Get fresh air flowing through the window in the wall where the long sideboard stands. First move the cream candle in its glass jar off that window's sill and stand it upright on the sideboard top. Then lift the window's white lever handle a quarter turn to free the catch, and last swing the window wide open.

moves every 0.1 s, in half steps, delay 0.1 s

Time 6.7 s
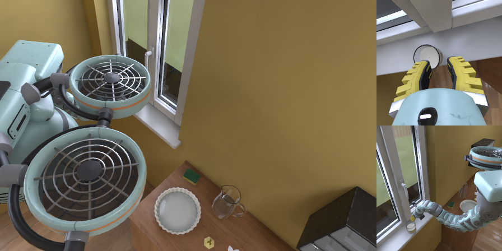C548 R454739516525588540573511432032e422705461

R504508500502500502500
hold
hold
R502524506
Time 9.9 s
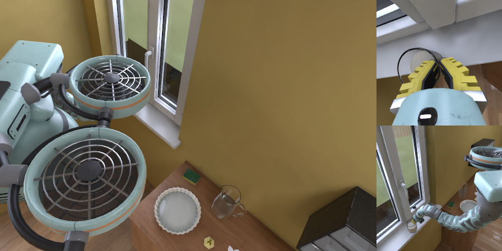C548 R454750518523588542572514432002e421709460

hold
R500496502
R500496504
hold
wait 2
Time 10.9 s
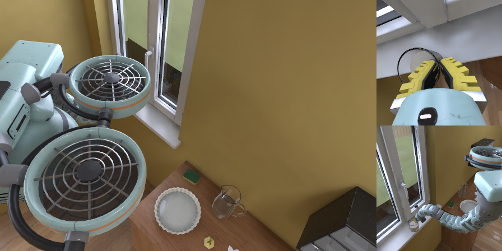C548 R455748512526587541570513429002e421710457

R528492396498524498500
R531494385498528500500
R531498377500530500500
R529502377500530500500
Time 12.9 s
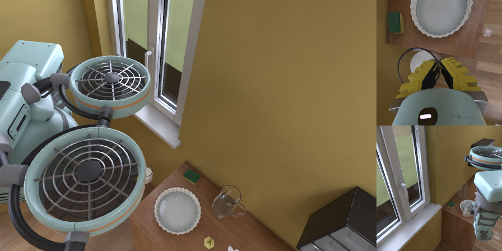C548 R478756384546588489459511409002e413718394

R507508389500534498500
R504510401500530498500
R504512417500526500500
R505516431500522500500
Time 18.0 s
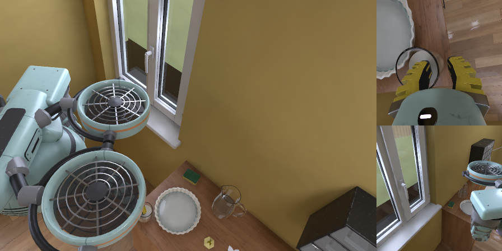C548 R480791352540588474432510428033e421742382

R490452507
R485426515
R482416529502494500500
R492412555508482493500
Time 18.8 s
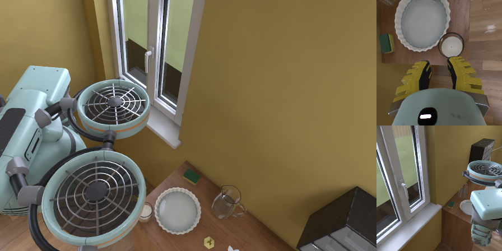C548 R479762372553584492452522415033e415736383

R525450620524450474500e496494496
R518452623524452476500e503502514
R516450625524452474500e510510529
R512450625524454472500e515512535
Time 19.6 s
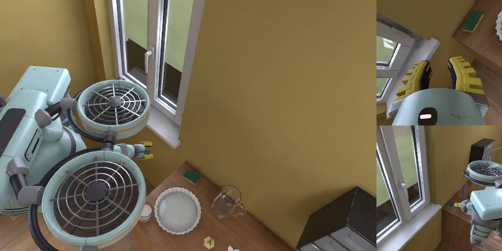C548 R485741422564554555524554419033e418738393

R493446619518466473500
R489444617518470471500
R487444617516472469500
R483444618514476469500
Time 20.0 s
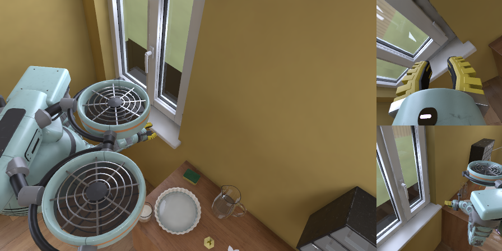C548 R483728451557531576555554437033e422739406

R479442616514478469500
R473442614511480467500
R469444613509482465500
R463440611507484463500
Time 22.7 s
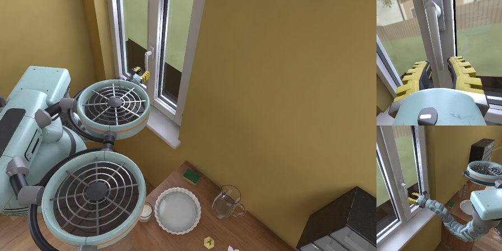C548 R463691519543488590590500457033e426728449

R519498543
R517498535498500500500
R512498527500500500475
R507500515
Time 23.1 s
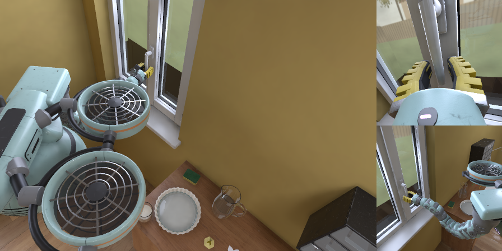C548 R467690529544488589590500456033e429724456

R502502506
hold
hold
hold
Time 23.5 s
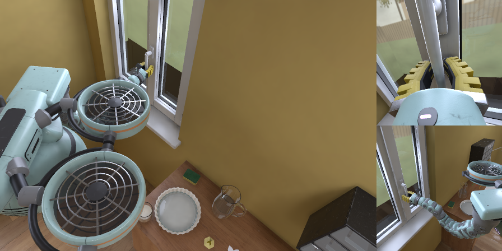C548 R468690531544488589590500456011e429724458

hold
hold
R502500498498500498500
R511500491487504485500
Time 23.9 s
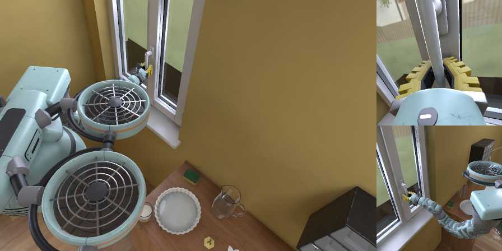C548 R468690530544489589590500456007e429723457

R525498482476508470500
R534494473469510458500
R547490462466512450500
R549482460464510447500
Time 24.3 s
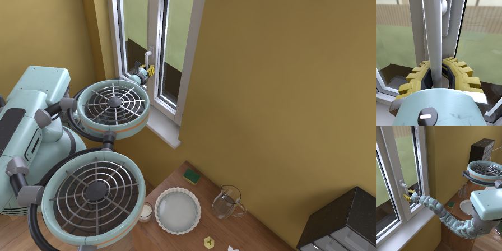C548 R472690528546494589585473454007e433721454

R547476462464510445500
R543468465464510445500
R540462467464510445500
R538456469466508444500
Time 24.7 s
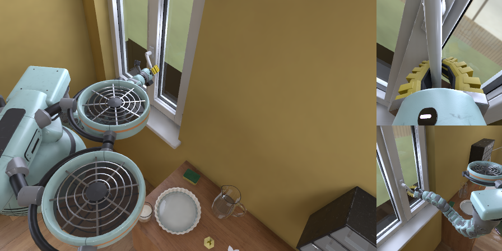C548 R479686522550499587565434462007e440714448

R534450473466506444500
R528446478465504443500
R523442480467504442500
R517438485469502442500
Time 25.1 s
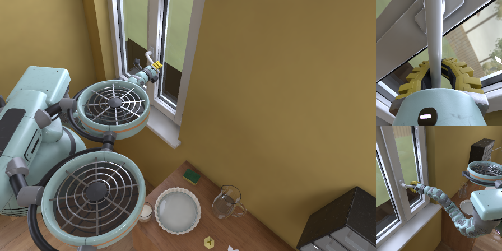C548 R485678518552500585532407481006e444706445

R513438491470500444500
R508442495472500452500
R504450498479500462500
R502462500488500475500
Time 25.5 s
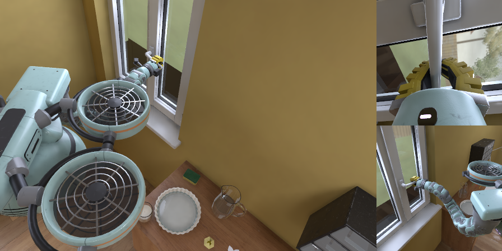C548 R487669516553500585498400501006e446699446

hold
hold
hold
R491492487504490500500
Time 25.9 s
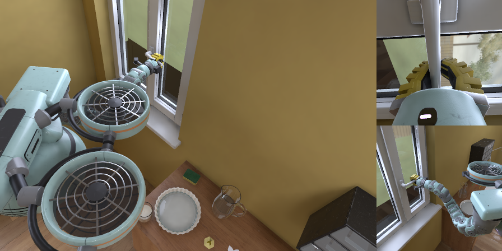C548 R487666516552499585491401504006e447697447

R482496469506478502500
R474500452510470505500
R473504442511466507500
R475504432513464507500
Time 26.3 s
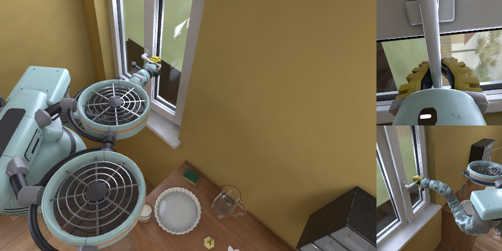C548 R483667509539494592492400496007e450700439

R478504423512464505500
R486504417512464505500
R493502412512462503500
R503500409514464503500
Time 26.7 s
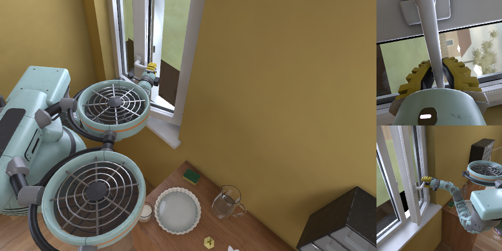C548 R479667491512484598498401484009e455709423

R509498409516466505500
R517498410519468509500
R525496414519470511500
R530496419517474513500
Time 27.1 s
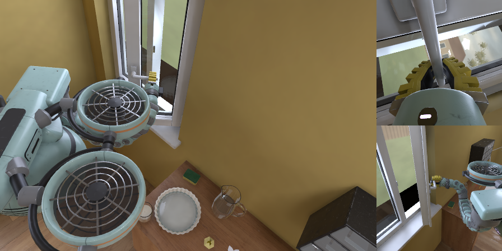C548 R481667475493473596506404473009e458711416

R534496427515478513500
R533496439513482513500
R532496451511486513500
R527498464507490513500
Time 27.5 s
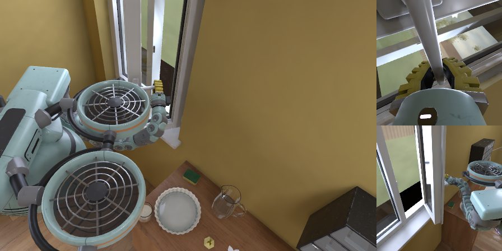C548 R488666462482462591519408465008e463709408

R524498472505494512500
R519498481503496508500
R513498487502496506500
hold
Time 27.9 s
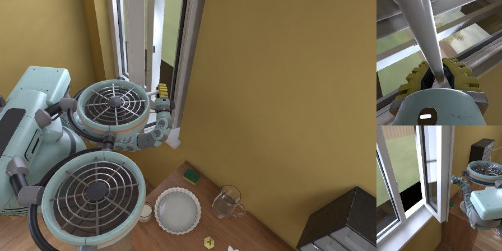C548 R492666456481458589528411463008e466707404

hold
hold
R500500500500500500529
hold
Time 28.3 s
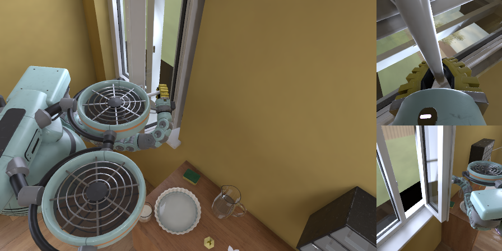C548 R493666456481457588529412463007e467706404

hold
hold
hold
hold
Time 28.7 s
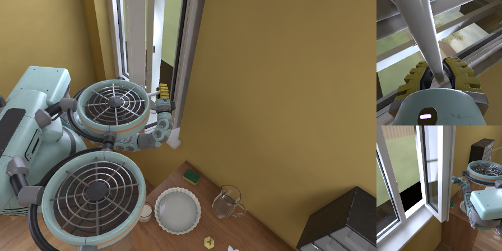C548 R493666456481457588529412463023e467706404

hold
hold
R502502496500500500540
R506512475500500500540
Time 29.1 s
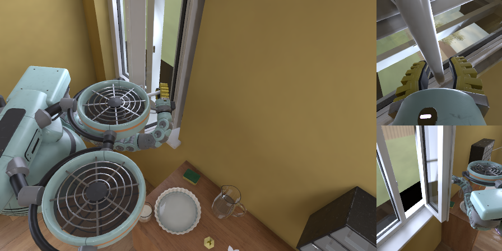C548 R493666456481457588529412463038e467706404

R512524451500502502540
R515534431500508506540
R514538423503512508539
R514538423505516510500
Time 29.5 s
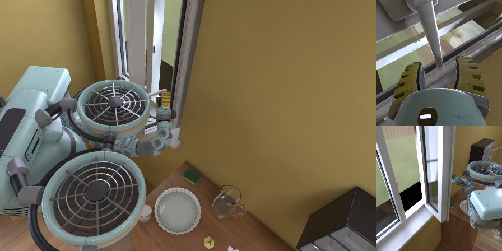C548 R495671445485456589530413461061e465708398

R515536431507516510500
R510530443505514508500
R508522453504510506500
R504514472
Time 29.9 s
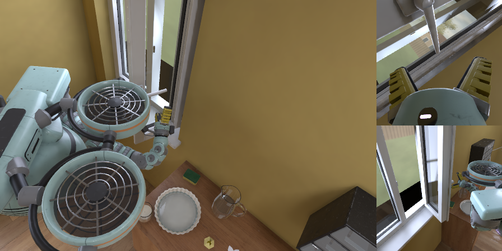C548 R498679431498452588530416455087e460715389

hold
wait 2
R500500500
hold
hold
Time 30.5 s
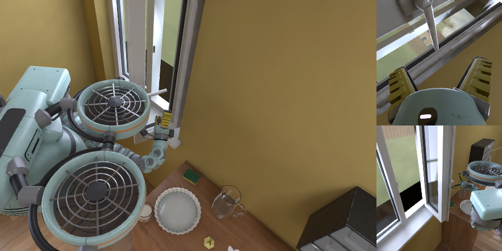C548 R498680428499451587531417454087e459715387

R498502500
hold
R500500500
hold
hold
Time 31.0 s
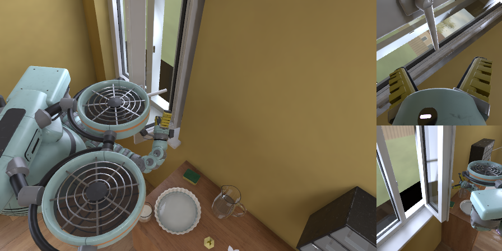C548 R498680428499451587531417454087e459716387

hold
hold
hold
hold
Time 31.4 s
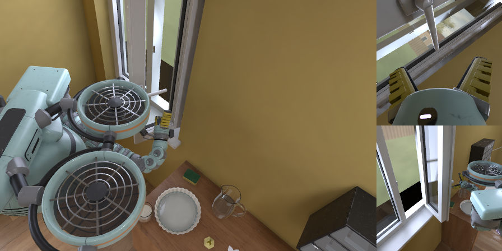C548 R498680428499451587531417454087e459716387

hold
hold
hold
hold
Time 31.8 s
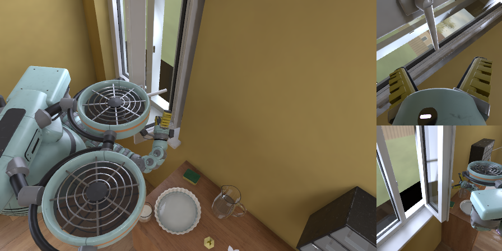C548 R498680428499451587531417454087e459716387

done
